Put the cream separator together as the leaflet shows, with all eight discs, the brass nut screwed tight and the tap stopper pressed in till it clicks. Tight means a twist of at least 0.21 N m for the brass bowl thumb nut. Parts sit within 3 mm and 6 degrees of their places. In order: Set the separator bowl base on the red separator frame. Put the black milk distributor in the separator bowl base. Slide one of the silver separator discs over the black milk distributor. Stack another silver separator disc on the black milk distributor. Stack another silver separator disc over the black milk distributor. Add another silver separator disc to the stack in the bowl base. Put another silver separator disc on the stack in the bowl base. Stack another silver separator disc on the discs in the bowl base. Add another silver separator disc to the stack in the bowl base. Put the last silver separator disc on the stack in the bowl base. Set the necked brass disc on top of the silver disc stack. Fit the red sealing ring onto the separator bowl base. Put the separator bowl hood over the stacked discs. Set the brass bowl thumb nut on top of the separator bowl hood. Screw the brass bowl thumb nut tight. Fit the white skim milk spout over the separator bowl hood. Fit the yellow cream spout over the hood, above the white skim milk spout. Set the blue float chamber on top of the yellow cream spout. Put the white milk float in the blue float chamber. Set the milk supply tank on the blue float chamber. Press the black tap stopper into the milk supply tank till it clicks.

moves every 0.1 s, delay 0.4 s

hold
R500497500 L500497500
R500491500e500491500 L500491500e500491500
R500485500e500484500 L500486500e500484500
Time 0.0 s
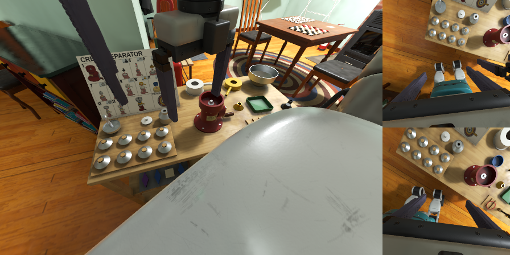C551 R504555310500600500576500565128e578481312 L462532275500600500576500565128e416477217 E459551

R500486500e500484501 L500486500e499484500
R500492500e500491501 L500491500e499491500
hold
L500500500
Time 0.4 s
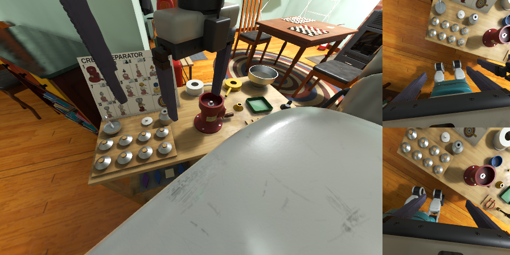C551 R504554310500600500576500565128e579482312 L462531275500600500576500565128e416478217 E459551

hold
hold
B499500501
B492500505
B480500512
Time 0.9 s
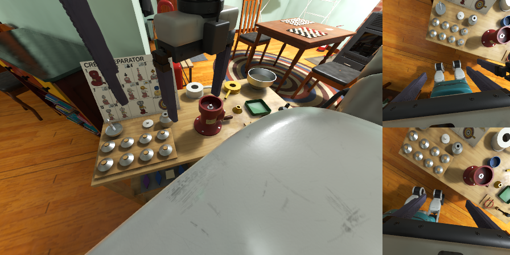C551 R504555310500600500576500565128e578481312 L462532275500600500576500565128e416477217 E459551

B466499520
B455499528
B447499533
L500500499 B442498536
B440498537
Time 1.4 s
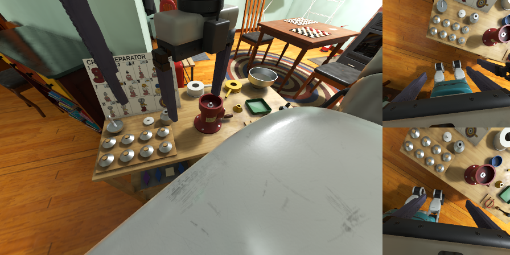C551 R504555310500600500576500565128e579481312 L462532275500600500576500565128e417477217 E459551

B440498537
B444498535
B452498531
B462499524
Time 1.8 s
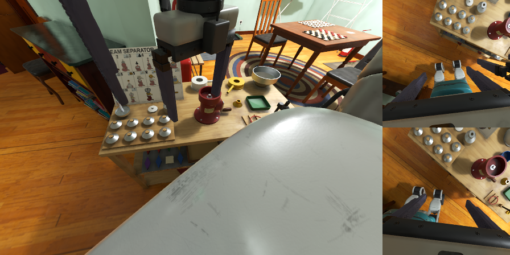C551 R504555310500600500576500565128e578481314 L462532275500600500576500565128e414477221 E459551

B473499517
B486500509
B496500500
B501500491
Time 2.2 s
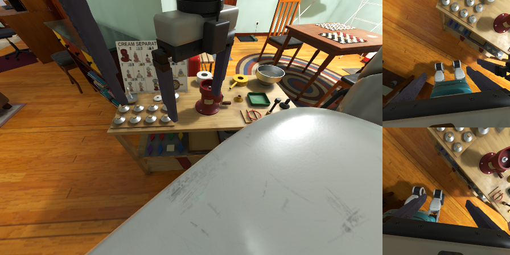C551 R504555310500600500576500565128e578481314 L462532275500600500576500565128e414477219 E459551

B501500482
B500500473
R501500499 L501500500 B499500465
R501500500 B499500457
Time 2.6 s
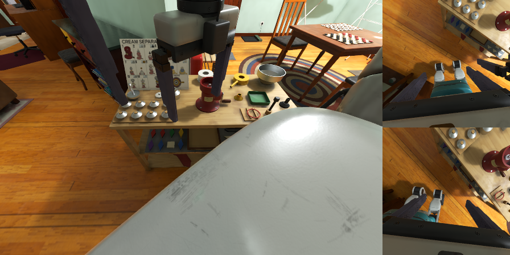C551 R504555310500600500576500565128e578481312 L462532275500600500576500565128e416477216 E459551

B500500449
B500500442
B500500436
R501500500 B500500431
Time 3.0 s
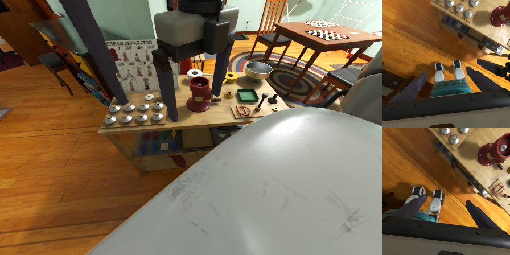C551 R504555310500600500576500565128e579481312 L462532275500600500576500565128e416477217 E459551

B500500428
L501500501 B500500425
B500500422
B500500421
